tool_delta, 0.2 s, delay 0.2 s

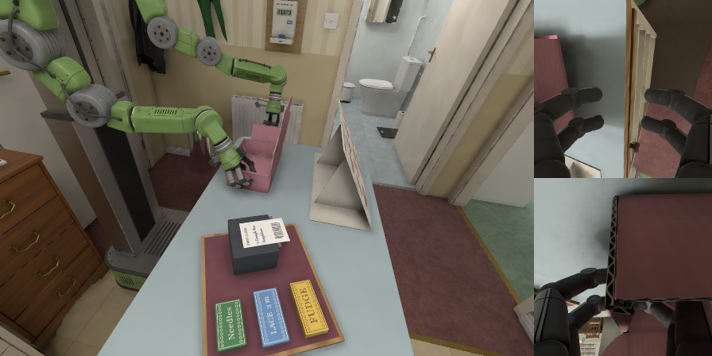R -32 525 654, 53 84 -11, 21 0 98, 5, tips 18 -11 128, 18 10 128, -18 10 129, -18 -11 129. L 46 520 1040, -8 94 -33, 21 34 92, 44, tips 19 30 131, 18 -30 131, -18 -30 131, -18 30 131. Base. Camera 553, 4 61 79, 100 -6 0

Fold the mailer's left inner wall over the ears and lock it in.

R514498511500502500495t500513494i500481488m500480487r500520487 L498456496506500500499i500500500m500500500r500500500 B500500500
